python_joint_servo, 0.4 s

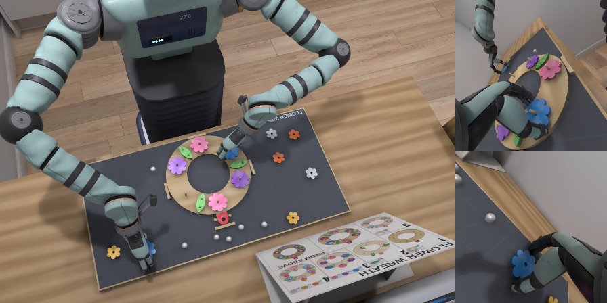R joints 85 57 -98 86 64 -47 85, 620 -235 29, 0 0 -100, 100 1 0, 63, tips 13 1 105, 20 77 105, 5 77 105. L joints 51 56 -59 123 75 -62 26, 398 84 37, 0 0 -100, -41 91 0, 46, tips 12 -9 104, 20 -67 105, 5 -67 105. Torso joints 226. Base. Camera 848 -120 1128, -38 17 -91, 30 95 5
right.servo_j([1.487, 1.000, -1.706, 1.504, 1.126, -0.826, 1.480])
right.gripper.move(0.063)
right.move_thumb(0.013, 0.001, 0.105)
right.move_index(0.020, 0.077, 0.105)
right.move_middle(0.005, 0.077, 0.105)
left.servo_j([0.899, 0.985, -1.035, 2.152, 1.316, -1.074, 0.448])
left.gripper.move(0.046)
left.move_thumb(0.012, -0.009, 0.104)
left.move_index(0.020, -0.067, 0.105)
left.move_middle(0.005, -0.067, 0.105)
torso.move(0.226)
base.move(0.000, 0.000, 0.000)

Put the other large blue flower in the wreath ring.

right.servo_j([1.486, 0.998, -1.706, 1.502, 1.125, -0.826, 1.481])
right.gripper.move(0.054)
right.move_thumb(0.013, 0.005, 0.105)
right.move_index(0.020, 0.071, 0.105)
right.move_middle(0.005, 0.072, 0.105)
left.servo_j([0.898, 0.984, -1.036, 2.151, 1.315, -1.074, 0.446])
left.gripper.move(0.032)
left.move_thumb(0.012, -0.010, 0.104)
left.move_index(0.020, -0.066, 0.105)
left.move_middle(0.005, -0.066, 0.105)
